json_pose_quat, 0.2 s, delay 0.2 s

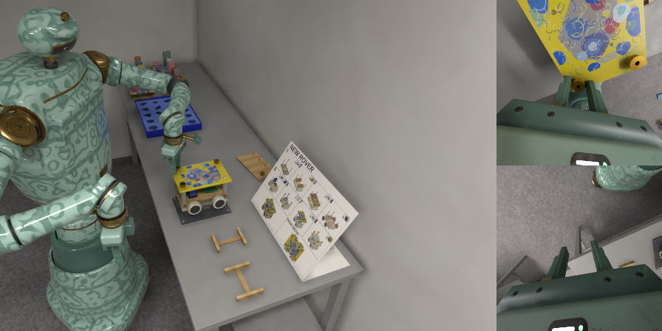R 373 -368 222, 1 0 -100, -26 97 0, 42. L 391 78 175, 0 0 -100, -12 -99 0, 30. Base. Camera 744 -973 1008, -6 80 -59, 99 12 6
{"right": {"position": [0.373, -0.368, 0.222], "rotation": [0.004, -0.131, 0.991, 0.001], "gripper": 0.042}, "left": {"position": [0.391, 0.078, 0.175], "rotation": [0.000, -0.998, 0.061, -0.001], "gripper": 0.030}, "base": [0.000, 0.000, 0.000]}

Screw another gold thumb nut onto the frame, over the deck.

{"right": {"position": [0.373, -0.368, 0.223]}, "left": {"position": [0.391, 0.079, 0.175], "rotation": [0.001, -0.929, -0.370, -0.001]}}
